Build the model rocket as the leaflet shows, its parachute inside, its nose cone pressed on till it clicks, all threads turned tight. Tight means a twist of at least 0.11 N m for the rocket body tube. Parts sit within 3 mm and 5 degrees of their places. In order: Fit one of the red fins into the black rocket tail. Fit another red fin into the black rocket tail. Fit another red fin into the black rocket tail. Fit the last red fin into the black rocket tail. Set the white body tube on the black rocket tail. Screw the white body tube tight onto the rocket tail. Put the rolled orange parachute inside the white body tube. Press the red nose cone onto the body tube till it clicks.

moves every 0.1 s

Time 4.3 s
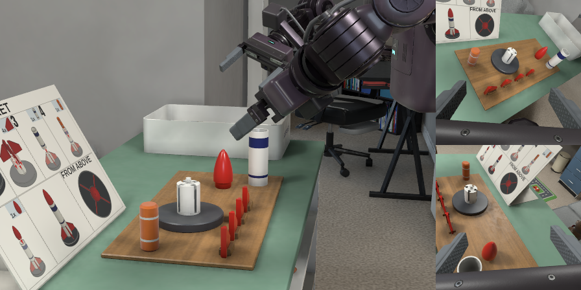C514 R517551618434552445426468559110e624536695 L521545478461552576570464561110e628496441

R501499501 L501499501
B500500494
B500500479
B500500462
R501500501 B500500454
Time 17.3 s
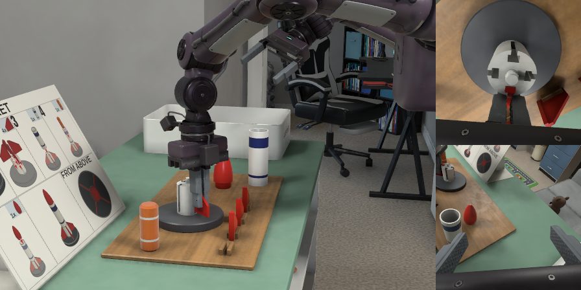C514 R529551652427552456435468569110e649543688 L496603543504600495578500562004e531498492

hold
L501500499
hold
hold
hold
hold
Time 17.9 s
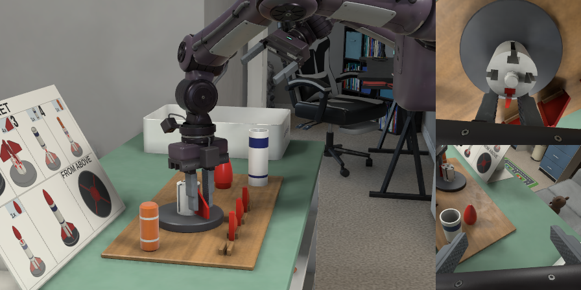C514 R529551652427552456435468569110e649543688 L496604543503600495578500562024e531499492

L501488499e501492501
L501475499500499500500e503485500
L502462498500493500500
L504456496500484501500
L508465492500468502500
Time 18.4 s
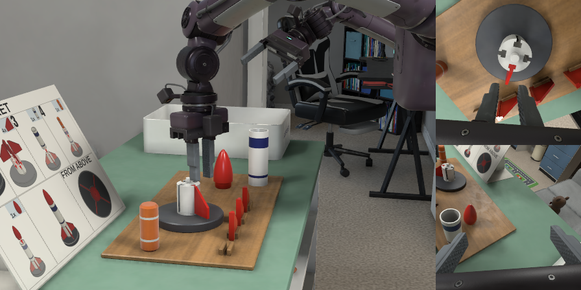C514 R529551652427552456435468569110e649543688 L497587542503600496565501576024e534491489

L513480489500454502500e509493484
L515492486500448502500e509496484
L516499486500447502500e509502481
L517504486500446502500
L517507486500446502500
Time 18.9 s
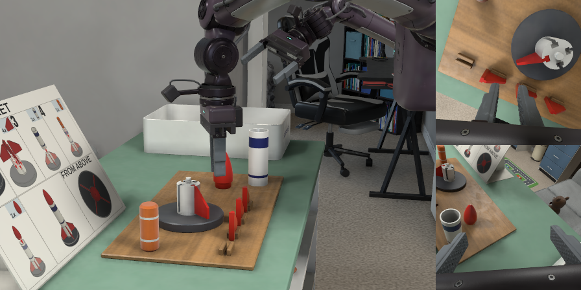C514 R529551652427552456435468569110e649543688 L505585535502600498472502596024e540491477

L516511487500446502500
L513514488500447501500e506513485
L511517491501447501500e505511489
L509522493501449501500
L506532495500464501500
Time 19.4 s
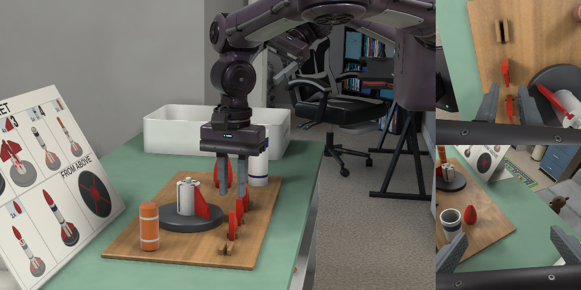C514 R529551652427552456435468569110e649543688 L511595530500600500405500531024e543499469

L503540497500481500500
L502535498500492500500
L501524499
L501511500
hold
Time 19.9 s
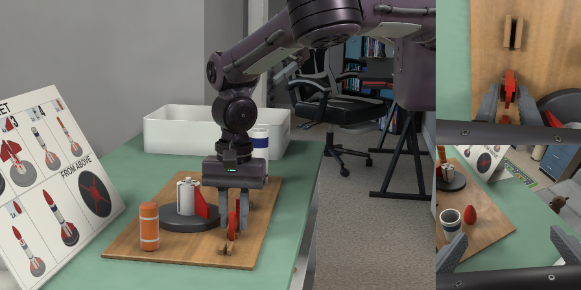C514 R529551652427552456435468569110e649543688 L512609530500600500402500520024e541507470

L501499499
hold
L501500499500500500476
hold
hold
hold
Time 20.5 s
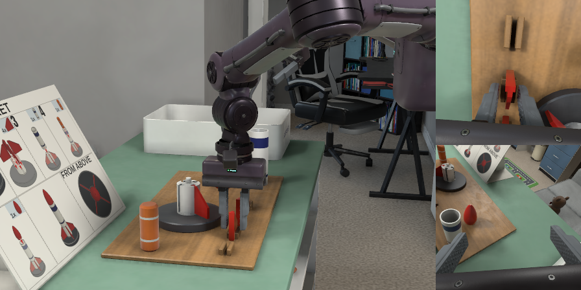C514 R529551652427552456435468569110e649543688 L512609530500600500402500520018e541507470

hold
hold
hold
hold
L500497500
L500487500
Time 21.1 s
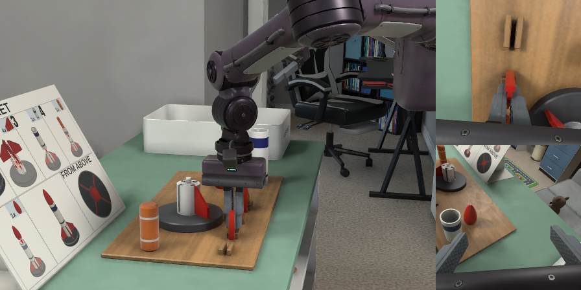C514 R529551652427552456435468569110e649543688 L512608530500600500402500520004e541507470

L500476501501499500500
L494464507501496500500
L486457515500490500500e493475516
L475458526499478500500e486467530
L468464533499467500500e482473541
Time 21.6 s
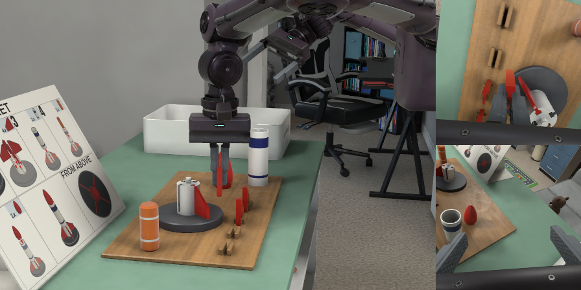C514 R529551651427552456436468569110e649543688 L503588538500600500400500495004e539496476

L465469537500463500500e483477546
L464475538501463500500e485481550
L465489536501467500500e486492551
L470505532500474501500e486506548
L482517518500485501500e490513529
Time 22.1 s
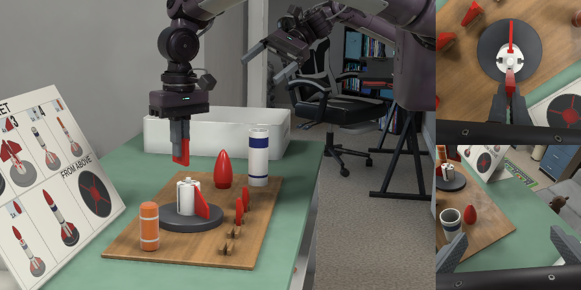C514 R529551652427552456435468569110e649543688 L485582558500600499420500439004e531489502

L494520505
L500514498
hold
hold
L501499500500500500500
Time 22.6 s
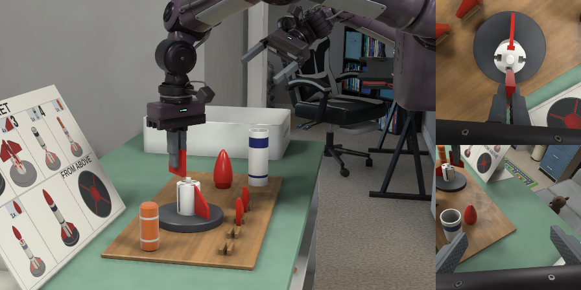C514 R529551652427552456435468569110e649543688 L484587558500600500421500438004e530493504

L501500500
L502504500
L503507500
L502505499
L501502499
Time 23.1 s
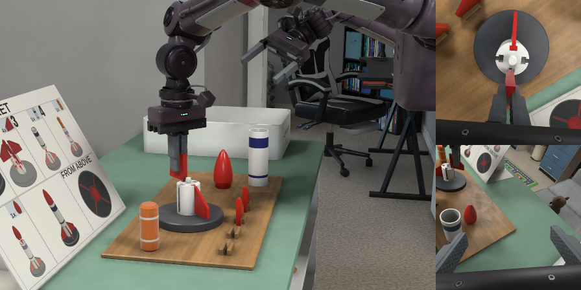C514 R529551652427552456435468569110e649543688 L484589558500600500422500438004e529494504

L500501498
L499501497
L500502497
L501503499
hold
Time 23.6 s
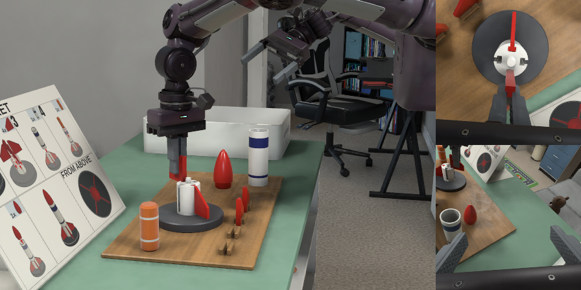C514 R529551652427552456435468569110e649543688 L484590558500600500422500438004e529495504

L501500500500501500500
hold
hold
L501509499
L501518499
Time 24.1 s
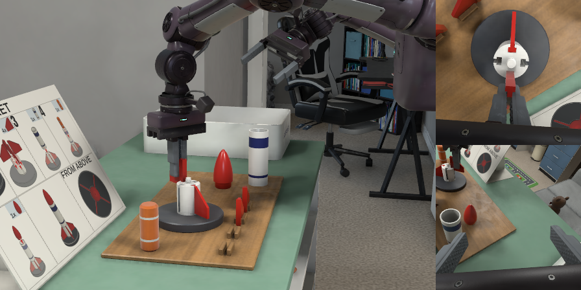C514 R529551652427552456435468569110e649543688 L484593558500600499421500439004e529496505

L501524500
L501523500
L501519500
L501513500501499500520
L501507500
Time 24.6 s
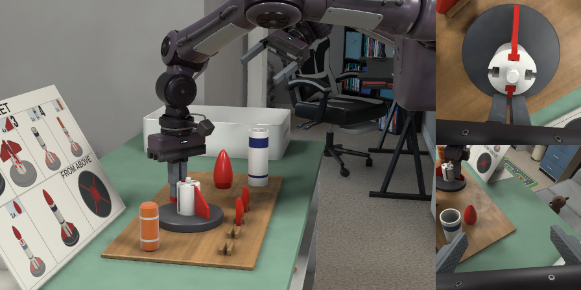C514 R529551652427552456435468569110e649543688 L484603558500600500421500438004e527502506

L501502500500500500500
hold
hold
hold
hold
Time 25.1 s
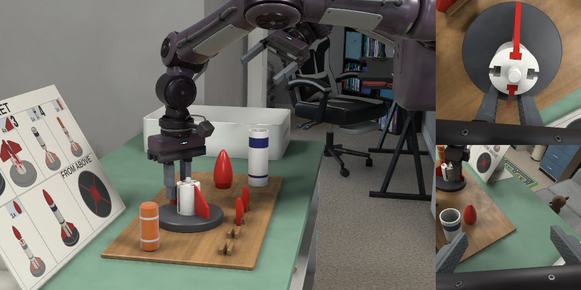C514 R529551652427552456435468569110e649543688 L484604559500600500421500438024e527502506

hold
L501499498
hold
L501499498
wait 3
L501489499
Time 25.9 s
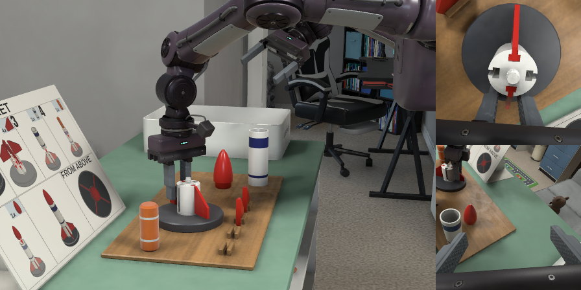C514 R529551652427552456435468569110e649543688 L484603558500600500421500438024e527502506

L501477499e502486500
L502463498e504478498
L507456497500503500500
L525466492500514500500
L543482486500527500500
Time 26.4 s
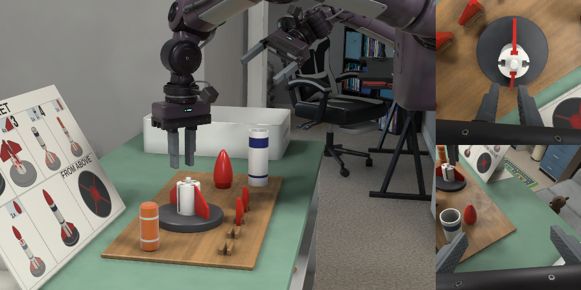C514 R529551652427552456435468569110e649543688 L489586557500600500416500446024e531491500

L551496482500537500500e512487470
L552506482500541500500e512491473
L546521485500540499500e506502481
L536534489500534499500e500510491
L521541494500520499500e494517500
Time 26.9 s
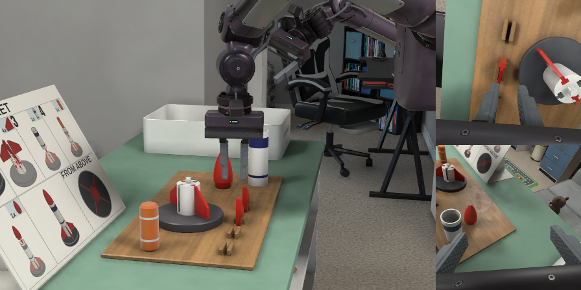C514 R529551652427552456435468569110e649543688 L514593549500600500401500514024e535489487

L507541497e492519505
L501533499e493515507
L501522499
L501510499
hold
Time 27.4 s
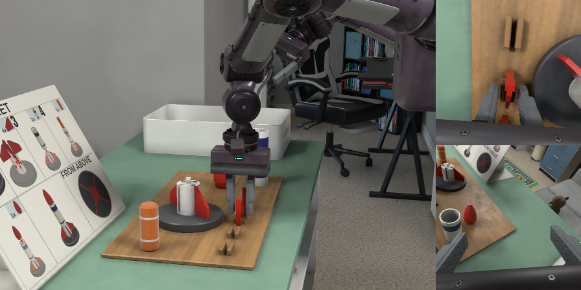C514 R529551652427552456435468569110e649543688 L516609549500600500402500519024e532497490

hold
hold
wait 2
L501499500
hold
hold
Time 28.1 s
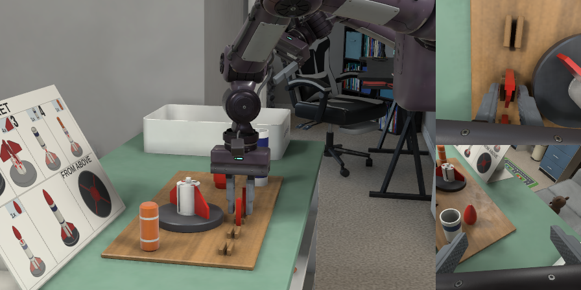C514 R529551652427552456435468569110e649543688 L516608549500600500402500519024e532497490

hold
L501501499
L501502499501501500476
hold
hold
hold
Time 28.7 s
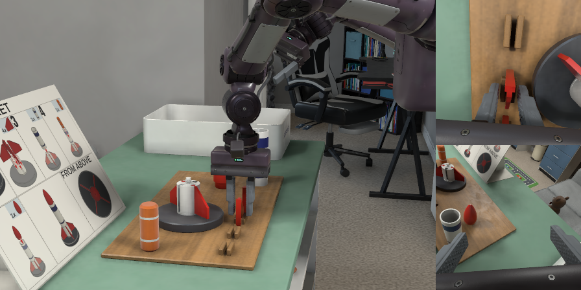C514 R529551652427552456435468569110e649543688 L516609549500600500402500520020e532497490

hold
hold
L500497499
L500487499
L499474499500503501500
